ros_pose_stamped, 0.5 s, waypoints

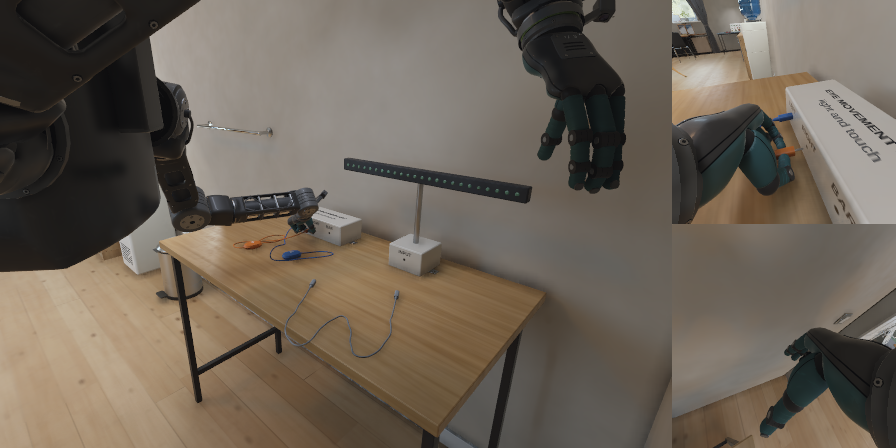R 619 -144 448, 8 6 -99, -13 -99 -7, 96, tips 15 -12 123, 21 106 124, 4 106 125, -13 107 122. L 340 746 30, 36 32 -87, 67 -74 1, 1, tips 18 -35 106, 19 -57 108, 7 -45 63, -10 -43 55. Base. Camera 311 -525 523, 10 94 -34, 99 -10 0
right_pose: {position: {x: 0.6187, y: -0.1442, z: 0.4484}, orientation: {x: -0.997, y: 0.065, z: -0.039, w: 0.033}}
right_gripper: {position: 0.0960}
right_thumb: {thumb_x: 0.0149, thumb_y: -0.0120, thumb_z: 0.1231}
right_index: {index_x: 0.0211, index_y: 0.1056, index_z: 0.1242}
right_middle: {middle_x: 0.0039, middle_y: 0.1063, middle_z: 0.1253}
right_ring: {ring_x: -0.0126, ring_y: 0.1067, ring_z: 0.1216}
left_pose: {position: {x: 0.3401, y: 0.7457, z: 0.0301}, orientation: {x: -0.902, y: -0.350, z: -0.236, w: 0.088}}
left_gripper: {position: 0.0011}
left_thumb: {thumb_x: 0.0179, thumb_y: -0.0346, thumb_z: 0.1061}
left_index: {index_x: 0.0191, index_y: -0.0565, index_z: 0.1077}
left_middle: {middle_x: 0.0068, middle_y: -0.0447, middle_z: 0.0627}
left_ring: {ring_x: -0.0099, ring_y: -0.0428, ring_z: 0.0555}
base: {forward: 0.0000, left: 0.0000, turn_left: 0.000}

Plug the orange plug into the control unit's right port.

right_pose: {position: {x: 0.6188, y: -0.1441, z: 0.4485}, orientation: {x: -0.997, y: 0.065, z: -0.039, w: 0.033}}
left_pose: {position: {x: 0.3427, y: 0.7499, z: 0.0292}, orientation: {x: -0.902, y: -0.350, z: -0.236, w: 0.088}}
left_gripper: {position: 0.0000}
left_thumb: {thumb_x: 0.0187, thumb_y: -0.0405, thumb_z: 0.1038}
left_index: {index_x: 0.0201, index_y: -0.0505, index_z: 0.1039}
left_middle: {middle_x: 0.0068, middle_y: -0.0445, middle_z: 0.0633}
left_ring: {ring_x: -0.0099, ring_y: -0.0424, ring_z: 0.0556}
base: {forward: -0.0001, left: 0.0000, turn_left: 0.000}
